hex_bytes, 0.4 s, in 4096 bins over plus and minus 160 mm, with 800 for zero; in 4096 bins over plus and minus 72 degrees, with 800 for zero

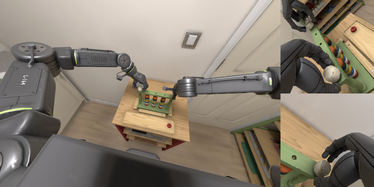R 202 456 321, -1 100 0, 37 1 93, 36, tips 12 15 104, 20 64 106, 5 64 105, -9 34 55, -18 33 50. L -2 457 370, -2 100 1, -97 -2 24, 36, tips 12 -15 104, 20 -63 105, 6 -64 105, -8 -34 56, -18 -33 50. Base. Head 12 54. Camera 1468, 0 81 58, 100 0 0

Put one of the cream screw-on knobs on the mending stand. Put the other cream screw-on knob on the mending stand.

7FE7FC8007FA7FECB48DD8008008008008008008008008008008008008008008008057FB8068087FACBA8F0800800800800800800800800800800800800800800800800800800800800
